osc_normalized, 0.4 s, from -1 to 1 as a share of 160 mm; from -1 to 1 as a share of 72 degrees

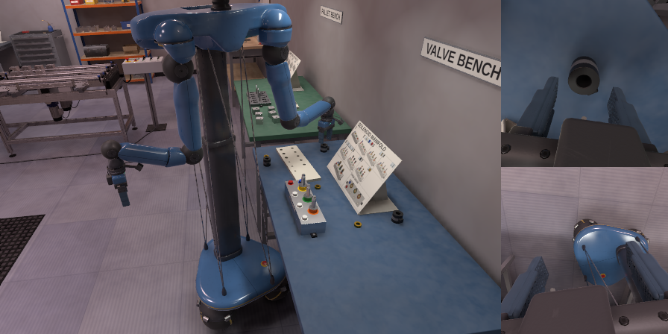R 43 -513 152, 0 0 -100, -99 12 0, 94. L -16 633 77, 0 0 -100, -18 98 0, 60. Base. Camera 1294 -594 959, -75 41 -52, 50 87 -3

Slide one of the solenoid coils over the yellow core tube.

[0.000, 0.000, 0.000, 0.000, 0.000, 0.000, -1.00, -0.003, -0.006, -0.043, -0.002, 0.001, 0.000, -0.29, 0.000, 0.000, 0.000]
